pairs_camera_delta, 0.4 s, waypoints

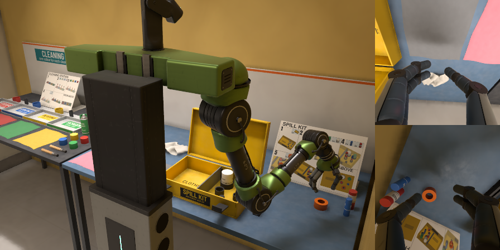R 571 261 1384, 0 93 37, -99 4 -10, 62, tips 0 -40 145, 12 38 146, -12 39 147. L -228 35 1770, 10 86 51, -84 -20 50, 26, tips 0 22 146, 12 -21 147, -12 -21 147. Base. Camera 1736, -1 -93 -38

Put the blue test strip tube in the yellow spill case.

R: position x=+128 y=+20 z=+12 rotation rx=+0.1 ry=+2.9 rz=+0.9 grip=+1 index index_x=+0 index_y=+1 index_z=+0 middle middle_x=+0 middle_y=+0 middle_z=+0 | L: position x=+0 y=+0 z=+0 grip=+1 thumb thumb_x=+0 thumb_y=+0 thumb_z=+0 index index_x=+0 index_y=+0 index_z=+0 middle middle_x=+0 middle_y=+0 middle_z=+0 | base forward=+0 left=+0 turn_left=+0.0
